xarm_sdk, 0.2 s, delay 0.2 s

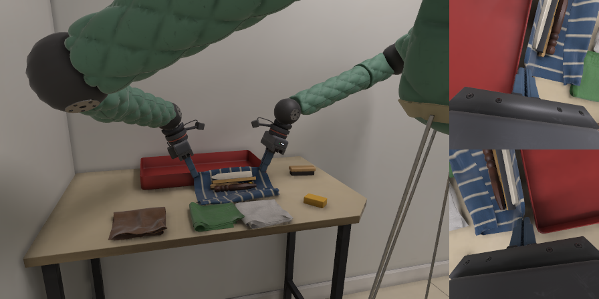R 643 -69 54, 18 33 -93, 89 -46 1, 3. L 758 141 54, -18 -32 -93, -90 44 2, 2. Base. Camera -55 697 417, 73 -62 -28, -65 -76 0
right.set_servo_cartesian([642.7, -69.2, 54.0, 179.5, -22.0, 62.9])
right.set_gripper_position(20)
left.set_servo_cartesian([757.5, 141.0, 53.9, 178.7, -21.7, -115.8])
left.set_gripper_position(18)
base.move(0.0, 0.0, 0.0)

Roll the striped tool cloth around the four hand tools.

right.set_servo_cartesian([643.2, -69.3, 61.2, 179.4, -22.0, 63.0])
right.set_gripper_position(0)
left.set_servo_cartesian([758.6, 141.8, 60.9, 178.7, -21.7, -115.7])
left.set_gripper_position(0)
base.move(-0.1, 0.0, 0.0)
